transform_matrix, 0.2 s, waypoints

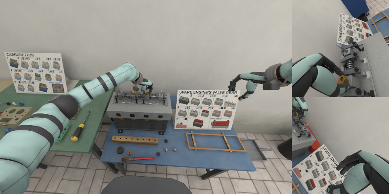R 427 -329 1168, 0 0 -100, 98 21 0, 36, tips 12 15 104, 18 64 106, 3 63 105. L 575 27 1008, 0 1 -100, -55 84 1, 7, tips 11 -27 104, 13 -55 105, 6 -38 53. Base. Head 3 43. Camera 97 3 1468, 69 4 -72, 6 -100 0
right matrix: -0.205 0.979 -0.001 0.427 0.979 0.205 0.002 -0.329 0.003 0.000 -1.000 1.168; gripper: 0.036; thumb: 0.012 0.015 0.104; index: 0.018 0.064 0.106; middle: 0.003 0.063 0.105
left matrix: -0.838 -0.545 0.000 0.575 -0.545 0.838 0.012 0.027 -0.006 0.011 -1.000 1.008; gripper: 0.007; thumb: 0.011 -0.027 0.104; index: 0.013 -0.055 0.105; middle: 0.006 -0.038 0.053
base: 0.000 0.000 0.000
head: 0.059 0.758

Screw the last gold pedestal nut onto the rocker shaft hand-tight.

right matrix: -0.205 0.979 -0.001 0.428 0.979 0.205 0.002 -0.330 0.002 -0.001 -1.000 1.168; thumb: 0.013 0.016 0.104; index: 0.018 0.063 0.106
left matrix: -0.500 -0.866 -0.004 0.575 -0.866 0.500 0.003 0.027 -0.001 0.005 -1.000 1.008; thumb: 0.012 -0.026 0.104
head: 0.058 0.761
